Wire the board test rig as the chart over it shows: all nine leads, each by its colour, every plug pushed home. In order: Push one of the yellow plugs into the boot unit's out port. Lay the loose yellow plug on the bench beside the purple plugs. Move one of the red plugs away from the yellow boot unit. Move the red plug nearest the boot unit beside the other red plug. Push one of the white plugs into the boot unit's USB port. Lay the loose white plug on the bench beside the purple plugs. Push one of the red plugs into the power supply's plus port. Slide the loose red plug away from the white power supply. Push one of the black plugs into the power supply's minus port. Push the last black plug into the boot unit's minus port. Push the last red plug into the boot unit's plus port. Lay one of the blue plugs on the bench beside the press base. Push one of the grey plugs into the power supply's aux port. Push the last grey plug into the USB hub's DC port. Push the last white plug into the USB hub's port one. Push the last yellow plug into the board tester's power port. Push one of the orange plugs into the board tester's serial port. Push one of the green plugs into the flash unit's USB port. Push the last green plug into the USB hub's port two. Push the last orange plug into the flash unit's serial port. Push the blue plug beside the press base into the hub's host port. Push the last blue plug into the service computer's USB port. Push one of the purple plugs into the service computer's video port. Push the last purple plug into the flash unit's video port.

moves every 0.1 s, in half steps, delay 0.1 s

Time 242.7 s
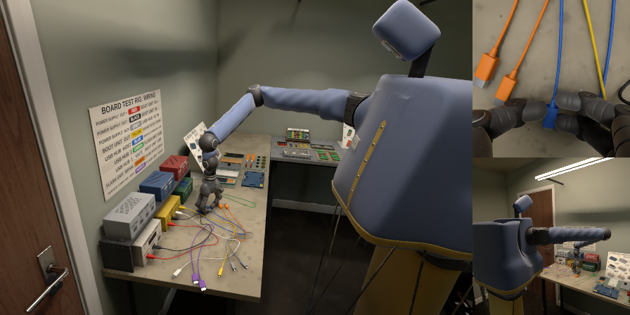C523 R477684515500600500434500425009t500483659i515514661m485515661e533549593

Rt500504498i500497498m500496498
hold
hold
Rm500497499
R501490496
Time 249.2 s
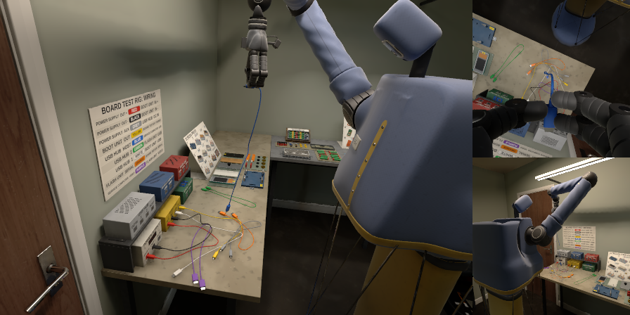C523 R517525472500600500520500402005t500484659i515509661m485514661e571441568

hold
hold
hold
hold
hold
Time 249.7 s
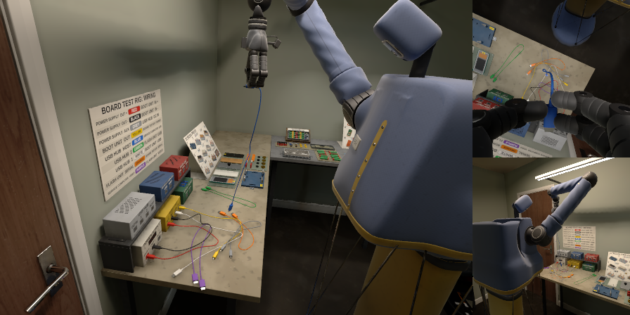C523 R517525472500600500520500402005t500484659i515509661m485514661e571441568

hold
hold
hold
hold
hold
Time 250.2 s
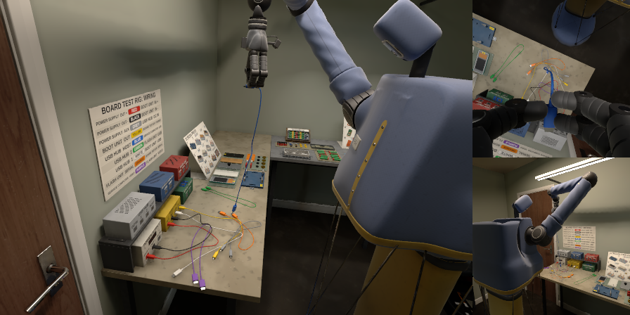C523 R517525472500600500520500402005t500484659i515509661m485514661e571441568

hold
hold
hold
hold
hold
